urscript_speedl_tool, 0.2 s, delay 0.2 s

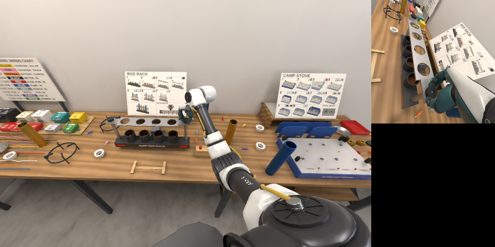R 0 513 597, 1 100 1, -76 0 66, 25, tips 15 27 124, 24 66 125, 6 67 125, -9 40 61, -21 40 56. Base. Head -28 42. Camera 763, 0 67 74, 100 0 0

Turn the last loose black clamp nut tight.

speedl(in_tool([-0.001, 0.004, 0.000, 0.02, 0.02, 0.95]), a=5)
rq_move(228)
set_thumb([0.000, 0.000, 0.000])
set_index([0.000, 0.000, 0.000])
set_middle([0.000, 0.000, 0.000])
set_ring([-0.005, 0.005, -0.007])
set_little([0.000, 0.003, -0.006])
set_base([0.000, 0.000, 0.00])
set_head([0.00, 0.00])
